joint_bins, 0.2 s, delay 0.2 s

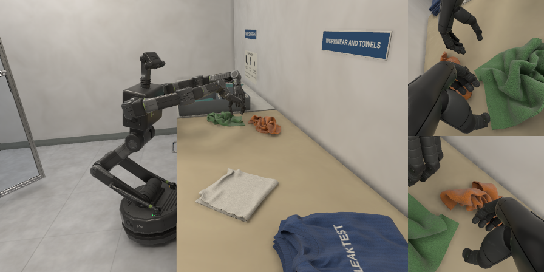R joints 112 -8 -96 58 70 -66 59, 632 155 902, 4 1 -100, 97 25 4, 48, tips 15 16 124, 21 78 126, 4 78 125, -13 79 122, -28 80 109. L joints 106 49 -86 57 125 -82 -66, 611 326 909, 2 -6 -100, -28 96 -6, 50, tips 15 -14 124, 21 -79 125, 4 -79 125, -12 -80 122, -28 -82 109. Torso joints 165. Base. Camera 869 -1604 1458, -24 90 -37, 97 24 -6

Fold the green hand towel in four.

125 123 127 120 127 131 126 126 128 128 128 128 128 128 128 128 128 128 128 128 128 128 128 125 120 129 114 127 120 114 133 128 128 128 128 128 128 128 128 128 128 128 128 128 128 128 128 128 128 128
